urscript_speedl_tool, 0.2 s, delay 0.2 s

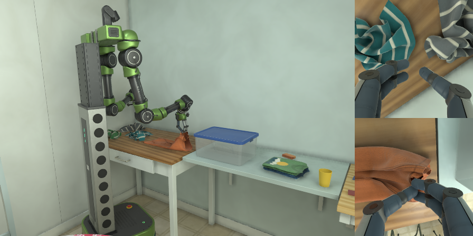R 28 484 1875, 10 99 -9, 75 -13 -65, 0, tips 0 -3 140, 12 5 143, -12 5 143. L -384 449 2377, 6 100 8, -7 -7 100, 16, tips 0 17 146, 12 -16 147, -12 -16 146. Base. Camera 1400, 0 20 98, 100 2 0

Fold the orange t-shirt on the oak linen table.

speedl(in_tool([-0.002, 0.045, 0.054, 0.09, -0.02, 0.00]), a=5) # right
rq_move(255) # right
set_thumb([0.000, 0.000, 0.000]) # right
set_index([0.000, 0.000, 0.000]) # right
set_middle([0.000, 0.000, 0.000]) # right
speedl(in_tool([0.000, 0.000, 0.000, 0.00, 0.00, 0.00]), a=5) # left
rq_move(223) # left
set_thumb([0.000, 0.000, 0.000]) # left
set_index([0.000, 0.000, 0.000]) # left
set_middle([0.000, 0.000, 0.000]) # left
set_base([0.000, 0.000, 0.00])
